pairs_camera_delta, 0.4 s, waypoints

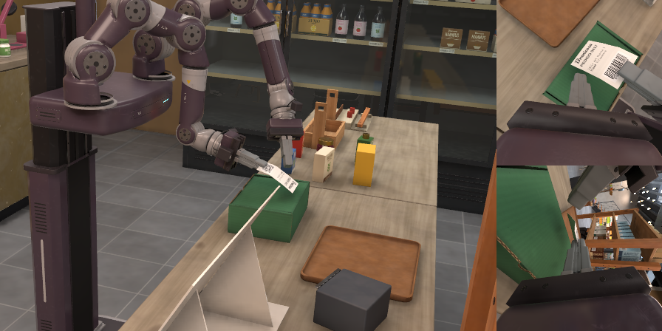R 35 0 1657, 88 41 -25, 31 -87 -38, 0. L 109 -9 1705, 7 95 -31, -98 1 -19, 0. Base. Camera 1510, 6 -94 -32

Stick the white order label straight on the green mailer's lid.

R: position x=-2 y=+6 z=+3 rotation rx=-0.2 ry=-0.4 rz=-0.5 grip=-1 | L: position x=+0 y=+0 z=+0 | base forward=+0 left=+0 turn_left=+0.0
